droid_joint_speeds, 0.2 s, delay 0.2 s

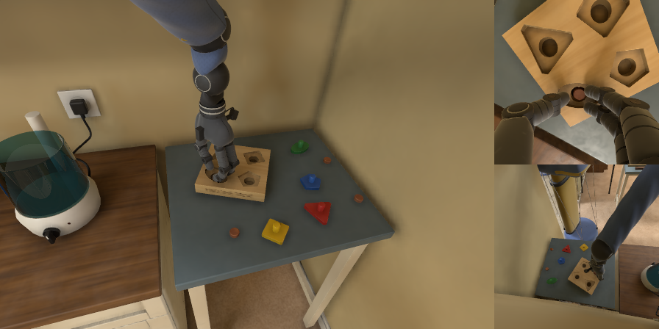R joints 93 10 124 102 56 -4 21, 523 -704 57, 0 -1 -100, -76 65 -1, 23, tips 0 -23 176, 15 22 177, -15 23 178. Torso joints 855. Base. Camera 431 -177 551, 1 -75 -67, -100 -5 5

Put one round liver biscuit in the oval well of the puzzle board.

[0.04, -0.02, -0.04, 0.05, 0.03, 0.02, -0.04, 0.78, 0.000, -0.012, 0.000, 0.000, 0.014, 0.000, 0.000, 0.009, -0.001, 0.000, 0.000, 0.000, 0.00]
